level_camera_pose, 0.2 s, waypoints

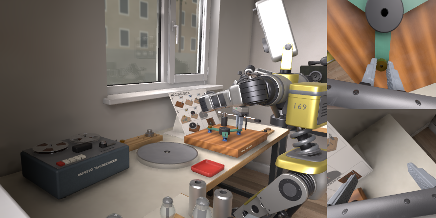R 504 220 1683, -24 83 51, 90 0 43, 110. L 438 356 1350, 0 100 0, -13 0 99, 22. Base. Camera 1172, 0 19 98, 100 -1 0
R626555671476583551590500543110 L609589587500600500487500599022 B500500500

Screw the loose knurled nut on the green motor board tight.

L609589587500600500519500598014
